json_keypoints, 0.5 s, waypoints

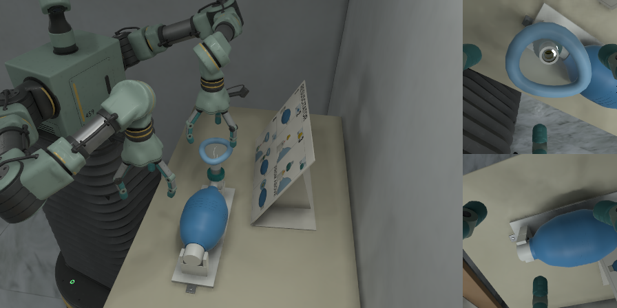R 431 -195 234, 0 0 -100, 49 87 0, 109, tips 0 -62 146, 54 31 147, -54 32 146. L 473 53 240, 0 0 -100, 98 -19 0, 119, tips 0 68 147, 58 -34 147, -58 -34 147. Base. Camera 918 -710 881, -35 69 -63, 89 46 1
{"right": {"points": [430.7, -195.7, 354.5, 398.9, -251.7, 234.4, 462.6, -139.2, 234.6], "thumb": [0.0, -62.4, 146.3], "index": [54.4, 31.4, 146.7], "middle": [-53.9, 31.7, 146.2]}, "left": {"points": [473.0, 52.8, 360.2, 541.0, 40.0, 240.1, 404.9, 66.6, 240.3], "thumb": [0.0, 67.5, 146.8], "index": [58.4, -33.8, 147.0], "middle": [-57.8, -33.6, 146.8]}, "base": [0.0, 0.0, 0.000]}

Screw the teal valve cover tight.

{"right": {"points": [430.5, -194.7, 354.7, 398.6, -251.0, 234.7, 462.5, -138.1, 234.8], "thumb": [0.0, -62.7, 146.0], "index": [54.3, 31.1, 146.4], "middle": [-54.3, 31.8, 146.2]}, "left": {"points": [397.4, 115.3, 376.6, 465.2, 102.5, 256.4, 329.0, 129.2, 256.8], "thumb": [0.0, 67.4, 146.8], "index": [58.3, -33.9, 147.1], "middle": [-57.8, -33.5, 146.8]}}
